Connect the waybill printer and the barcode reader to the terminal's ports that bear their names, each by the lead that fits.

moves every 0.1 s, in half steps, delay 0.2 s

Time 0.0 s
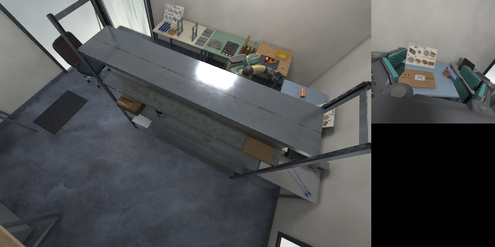C565 R806846573579507440439501420112e674788544

hold
B500500498
B500500494
B500500489
B500500483
B500500476
B500500470
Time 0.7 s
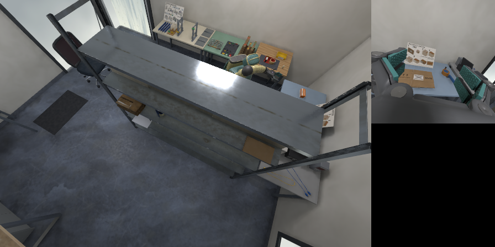C565 R805846571578507438438501422112e673788545

B500500465
R499500499 B500500460
B500500455
B500500450
B500500446
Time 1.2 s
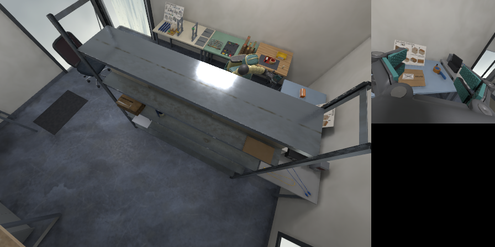C565 R795846556568507427427501432112e660788549

B500500441
B500500437
B500500433
B500500429
R500500500 B500500426
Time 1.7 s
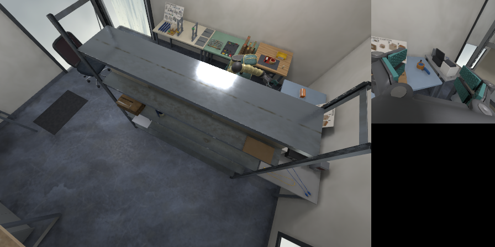C565 R778846538552507415415501448112e646788558

B500500423
B500500420
B500500418
B500500417
B500500416
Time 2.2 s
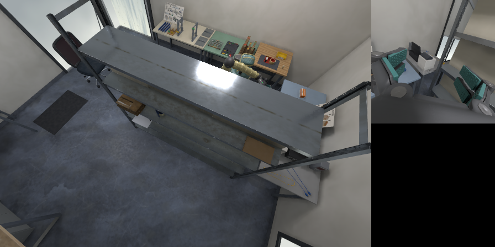C565 R747846519526507404403501474112e627788575

B500500415
B500500414
B500500414
B500500414
R500500500 B500500415
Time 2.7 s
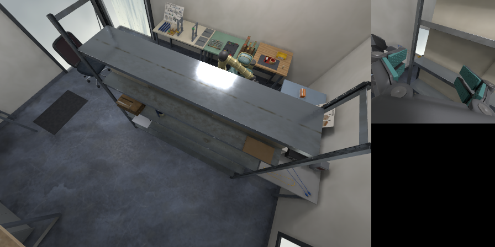C565 R709846510494507400400501506112e613788601

B500500416
B500500418
B500500419
B500500421
B500500424
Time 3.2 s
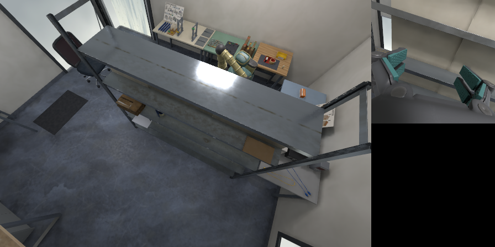C565 R670846513463507407407501537112e607788630

B500500428
B500500431
B500500434
B500500438
B500500443
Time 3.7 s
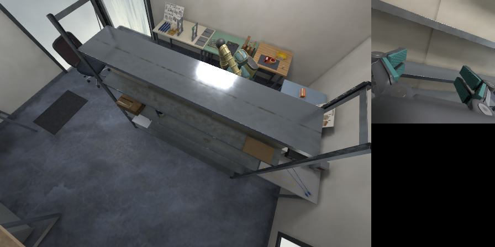C565 R639846525439507421421501561112e610788655

B500500447
R501500499 B500500452
B500500457
B500500462
B500500468
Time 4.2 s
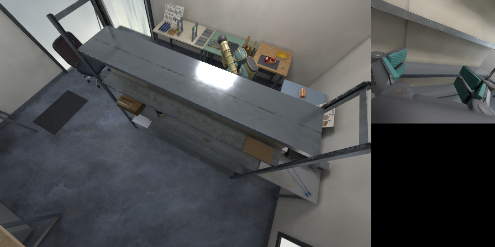C565 R618846539424507435435501576112e617788673

B500500473
R501500499 B500500479
B500500485
R501500499 B500500491
hold
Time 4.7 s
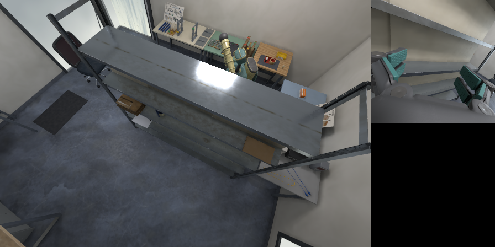C565 R609846548418507443443501582112e623788682

hold
hold
R491500508500502497500e470514509
R479498522503506494500e445528520
R457498542506512489500e450526540
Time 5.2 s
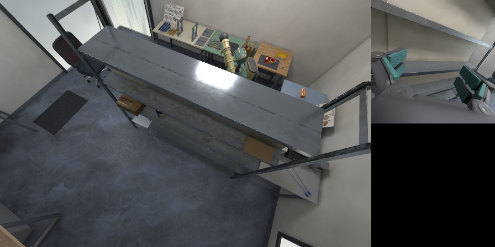C565 R609846549417507444444501583112e624788684

R441496557508516482500e471518560
R435494568508518479500e480514570
R429496573509520478500e483516570
R425498575512522478500e483518567
R426496573512522478500
